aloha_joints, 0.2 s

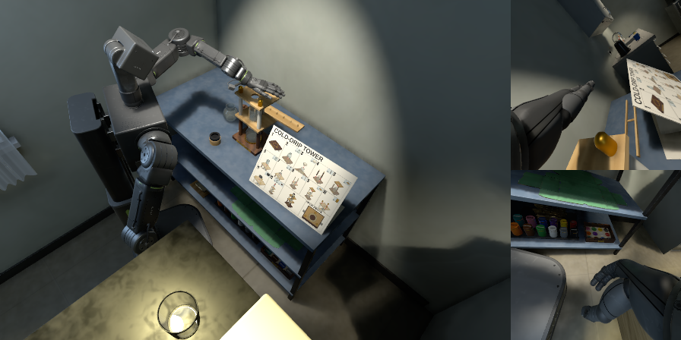R joints -37 23 -13 59 -34 9 87, 53 -296 476, -18 36 -91, 91 -28 -30, 34, tips 12 16 105, 20 63 105, 6 62 105, -8 34 55, -18 33 50. L joints 102 38 -97 106 61 -38 46, 573 5 1107, 28 -25 -93, -70 61 -38, 25, tips 47 -87 63, 22 -120 82, 3 -128 85, -15 -122 82, -34 -103 71. Torso joints 730. Base. Camera 47 -923 1952, 30 55 -78, 90 -43 4
[1.777, 0.661, -1.686, 1.853, 1.066, -0.667, 0.803, 0.31, 0.047, -0.087, 0.063, 0.022, -0.120, 0.082, 0.003, -0.128, 0.085, -0.015, -0.122, 0.082, -0.034, -0.103, 0.071, -0.649, 0.399, -0.228, 1.027, -0.597, 0.163, 1.513, 0.42, 0.012, 0.016, 0.105, 0.020, 0.063, 0.105, 0.006, 0.062, 0.105, -0.008, 0.034, 0.055, -0.018, 0.033, 0.050, 0.730, 0.000, 0.000, 0.000]

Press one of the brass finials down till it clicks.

[1.693, 0.666, -1.701, 1.869, 0.930, -0.640, 0.869, 0.31, 0.047, -0.087, 0.062, 0.022, -0.121, 0.081, 0.003, -0.128, 0.085, -0.015, -0.122, 0.081, -0.034, -0.103, 0.072, -0.648, 0.397, -0.226, 1.024, -0.598, 0.165, 1.512, 0.42, 0.012, 0.016, 0.105, 0.020, 0.062, 0.105, 0.006, 0.062, 0.105, -0.008, 0.033, 0.056, -0.017, 0.033, 0.050, 0.731, 0.000, 0.000, 0.000]
